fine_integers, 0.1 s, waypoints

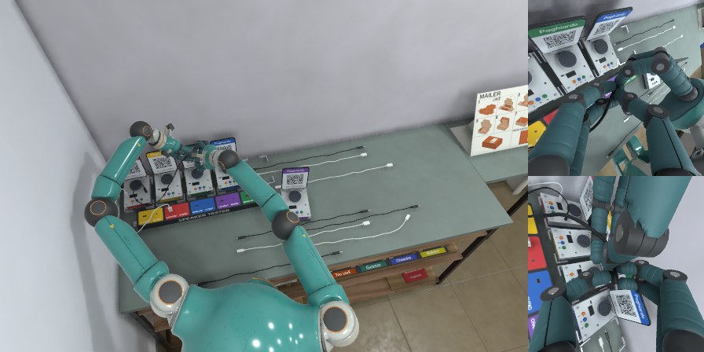R 636 327 275, 46 70 -55, 76 2 65, 6, tips 0 -14 130, 12 8 131, -12 10 130. L 612 341 293, 30 -50 -81, -12 -86 49, 0, tips 0 6 145, 12 -8 147, -12 -2 145. Base. Camera -236 -95 1388, 59 10 -80, 16 -99 -1
63582,32697,27451,-16011,-22024,-14649,598,0,-1422,12965,1151,813,13066,-1151,960,13031,61188,34061,29343,25752,-544,4380,0,0,550,14515,1152,-806,14749,-1152,-178,14508,0,0,0

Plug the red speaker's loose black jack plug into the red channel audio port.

63491,32711,27518,-15998,-21858,-14700,1746,0,-2206,12995,1152,1686,13062,-1152,1746,13041,61187,34054,29353,25752,-548,4374,0,0,-315,14077,1152,219,14320,-1152,250,14290,53,-17,-4
